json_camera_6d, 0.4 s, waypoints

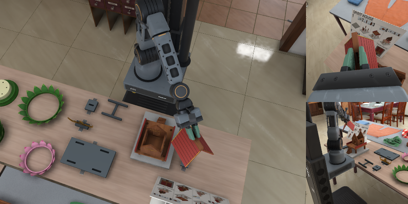R 165 133 1062, 33 94 12, -91 35 -21, 14. Base. Camera 2065, 0 -44 -90
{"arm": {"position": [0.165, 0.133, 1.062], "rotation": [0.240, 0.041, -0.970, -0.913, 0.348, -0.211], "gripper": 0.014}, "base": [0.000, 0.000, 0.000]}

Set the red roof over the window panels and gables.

{"arm": {"position": [0.057, 0.102, 1.045], "rotation": [-0.040, 0.093, -0.995, -0.999, 0.009, 0.041], "gripper": 0.000}, "base": [0.000, 0.000, 0.000]}
